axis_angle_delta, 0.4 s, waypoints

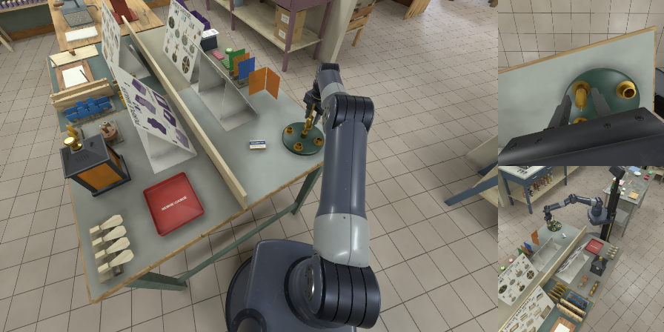R 732 35 929, 0 0 -100, -68 -73 0, 40. Base. Camera 10 168 1590, 53 11 -84, 21 -98 0

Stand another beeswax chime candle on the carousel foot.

position: -2.8 -0.6 14.6; rotation: 0.02 0.00 1.00 18.3
base: 0.0 0.0 0.0
